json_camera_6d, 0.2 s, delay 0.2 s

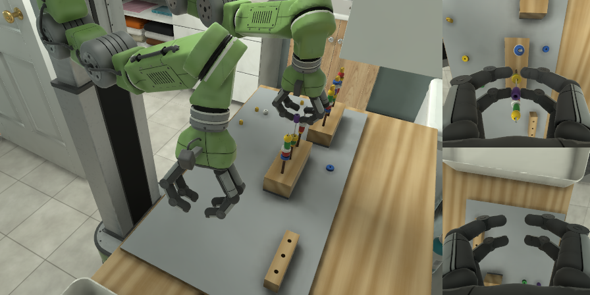R -35 105 560, -11 93 36, -95 -20 23, 24, tips 18 -21 130, 18 20 131, -18 20 130, -18 -20 130. L 191 -76 811, 8 65 75, 88 30 -36, 10, tips 18 13 131, 18 -13 130, -18 -13 131, -18 13 130. Base. Camera 649, 0 -77 -64
{"right": {"position": [-0.035, 0.105, 0.560], "rotation": [-0.288, 0.316, -0.904, -0.952, -0.198, 0.234], "gripper": 0.024, "thumb": [0.018, -0.021, 0.130], "index": [0.018, 0.020, 0.131], "middle": [-0.018, 0.020, 0.130], "ring": [-0.018, -0.020, 0.130]}, "left": {"position": [0.191, -0.076, 0.811], "rotation": [0.461, -0.693, 0.555, 0.884, 0.303, -0.357], "gripper": 0.010, "thumb": [0.018, 0.013, 0.131], "index": [0.018, -0.013, 0.130], "middle": [-0.018, -0.013, 0.131], "ring": [-0.018, 0.013, 0.130]}, "base": [0.000, 0.000, 0.000]}

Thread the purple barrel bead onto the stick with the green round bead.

{"right": {"position": [-0.035, 0.105, 0.560], "rotation": [-0.288, 0.316, -0.904, -0.952, -0.198, 0.234], "gripper": 0.024, "thumb": [0.018, -0.021, 0.130], "index": [0.018, 0.020, 0.130], "middle": [-0.018, 0.020, 0.130], "ring": [-0.018, -0.020, 0.130]}, "left": {"position": [0.192, -0.046, 0.837], "rotation": [0.461, -0.692, 0.555, 0.884, 0.302, -0.358], "gripper": 0.014, "thumb": [0.018, 0.016, 0.131], "index": [0.018, -0.016, 0.130], "middle": [-0.018, -0.011, 0.129], "ring": [-0.018, 0.012, 0.129]}, "base": [0.000, 0.000, 0.000]}
